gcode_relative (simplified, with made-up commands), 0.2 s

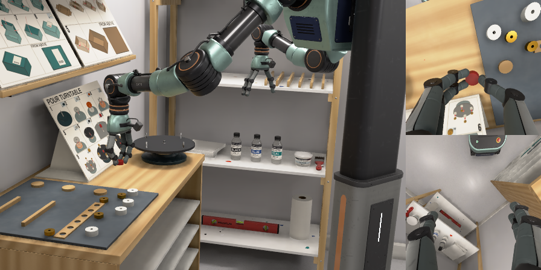R 594 -180 227, 0 0 -100, 0 100 0, 126, tips 0 -75 146, 12 74 147, -12 74 147. L 411 548 93, 0 0 -100, -40 92 0, 15, tips 0 17 145, 12 -15 146, -12 -16 146. Base. Camera -1060 1290 595, 79 -57 -25, -58 -82 3

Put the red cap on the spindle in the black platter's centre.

T2 G91 G1 X26.5 Y-38.0 Z6.0 A0.1 B0.2 C3.6 S0.3
